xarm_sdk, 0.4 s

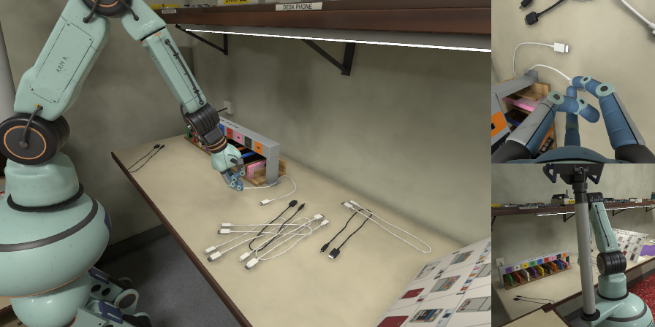R 449 -197 65, 39 -18 -91, -77 48 -42, 16, tips 0 29 102, 9 2 147, -10 3 148. Base. Camera 2 -806 536, 54 70 -46, 80 -60 1
arm.set_servo_cartesian([448.5, -196.5, 65.4, -155.0, 2.7, -120.8])
arm.set_gripper_position(98)
arm.move_thumb(0.0, 28.8, 102.0)
arm.move_index(9.3, 2.1, 147.1)
arm.move_middle(-10.0, 2.6, 147.7)
base.move(0.0, 0.0, 0.0)

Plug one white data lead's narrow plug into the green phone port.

arm.set_servo_cartesian([414.1, -163.9, 37.3, -154.8, 2.3, -146.9])
arm.set_gripper_position(134)
arm.move_thumb(0.0, 28.7, 102.1)
arm.move_index(-13.9, 0.9, 133.6)
arm.move_middle(14.9, -1.6, 132.7)
base.move(0.0, -0.1, 0.0)
